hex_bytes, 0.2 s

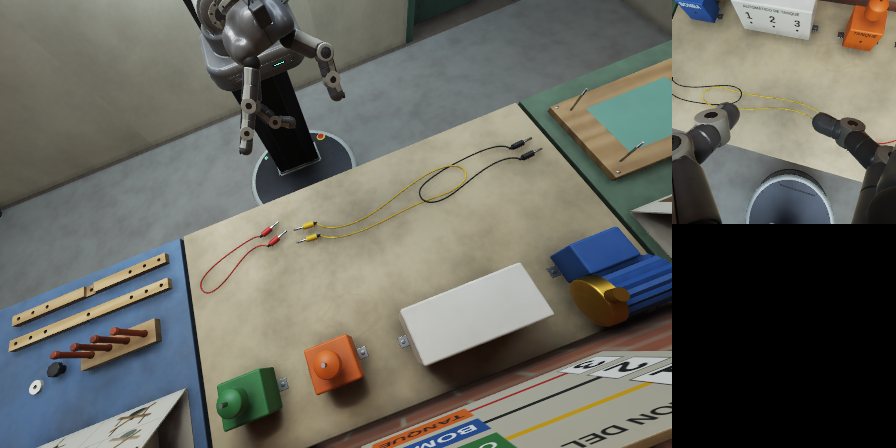R -116 391 393, 41 78 -48, -84 12 -53, 73, tips 0 -58 176, 30 125 157, 0 39 168, -30 125 157. Base. Camera 761, -15 91 39, 99 16 0

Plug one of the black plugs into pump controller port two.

7F987995488079765FA238008478068008008008007A77FD800800800800800800
